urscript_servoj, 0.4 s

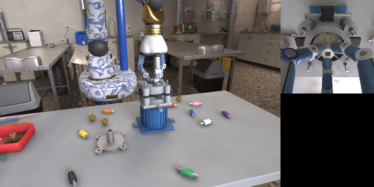R joints 1 28 30 91 -16 65 -26, 513 171 980, 1 -1 -100, 52 86 -1, 16, tips 0 -15 146, 15 8 146, -14 8 146. Torso joints 495. Base. Camera 1085 -8 1160, -91 21 -36, 23 97 -3
servoj([0.0094, 0.4892, 0.5192, 1.5907, -0.2789, 1.1299, -0.4489])
rq_move(226)
set_thumb([0.000, -0.015, 0.146])
set_index([0.015, 0.008, 0.146])
set_middle([-0.014, 0.008, 0.146])
set_torso([0.495])
set_base([0.000, 0.000, 0.0000])

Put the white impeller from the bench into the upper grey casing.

servoj([0.0071, 0.4989, 0.5146, 1.6087, -0.2849, 1.1028, -0.4432])
rq_move(252)
set_thumb([0.000, -0.006, 0.142])
set_index([0.002, 0.001, 0.139])
set_middle([0.000, 0.000, 0.138])
set_base([0.000, 0.000, 0.0001])
